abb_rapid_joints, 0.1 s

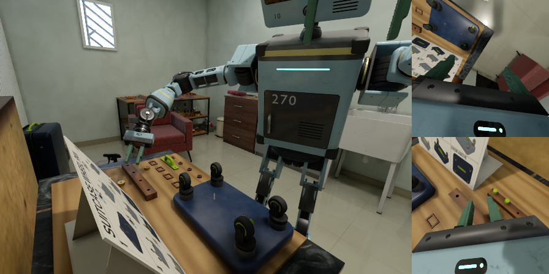R joints 63 78 -73 87 -44 20 -75, 524 -480 116, 68 39 -63, 59 -80 14, 30. L joints 130 22 -76 79 107 -115 63, 485 117 513, 0 0 -100, 0 100 0, 110. Torso joints 468. Base. Camera 927 125 439, -79 -53 -31, -56 83 3
T_ROB_R: MoveAbsJ [62.6,78.4,-72.9,86.7,-44.3,20.2,-75.4], vmax, fine, tool0;
T_ROB_R: g_MoveTo 30.2;
T_ROB_L: MoveAbsJ [130.3,22.0,-76.0,78.7,107.2,-114.7,63.2], vmax, fine, tool0;
T_ROB_L: g_MoveTo 110.0;
Set_torso [468.3];
Set_base [0.0,0.0,0.0];

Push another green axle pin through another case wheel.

T_ROB_R: MoveAbsJ [56.6,73.3,-65.0,72.8,-31.5,27.0,-84.0], vmax, fine, tool0;
T_ROB_L: MoveAbsJ [130.2,21.9,-76.1,78.6,107.2,-114.7,63.1], vmax, fine, tool0;
